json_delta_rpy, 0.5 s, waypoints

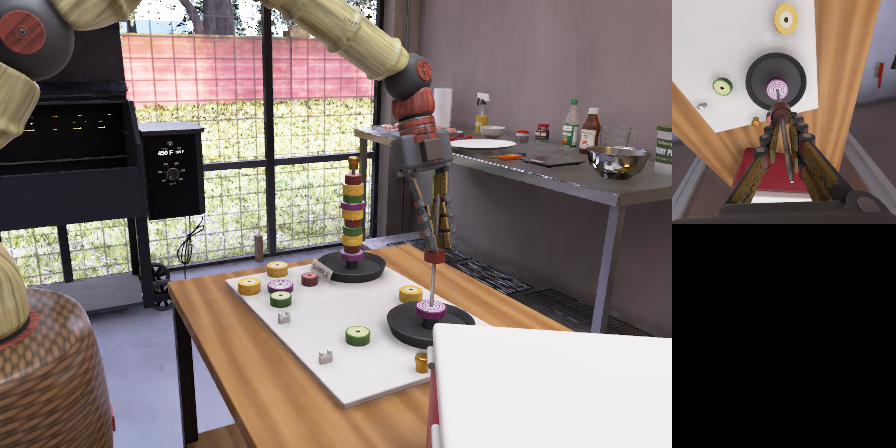R 733 -134 190, 3 -33 -94, 98 -19 10, 16. Camera 117 -834 487, 49 82 -29, 86 -51 1

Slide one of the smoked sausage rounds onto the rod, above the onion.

{"arm": {"position": {"x": -1.6, "y": 3.5, "z": -79.1}, "rotation": {"roll": -6.9, "pitch": -0.4, "yaw": 1.0}, "grip": 0.11}}
